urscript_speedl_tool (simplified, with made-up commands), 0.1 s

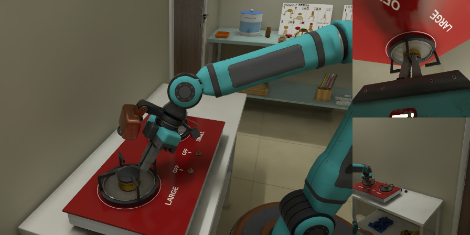R -82 464 600, -47 85 -23, 44 0 -90, 6. Camera 593, 0 47 88, 100 0 0

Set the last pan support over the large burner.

speedl(in_tool([0.006, 0.000, 0.010, 0.00, 0.00, 0.00]), a=5)
rq_move(255)
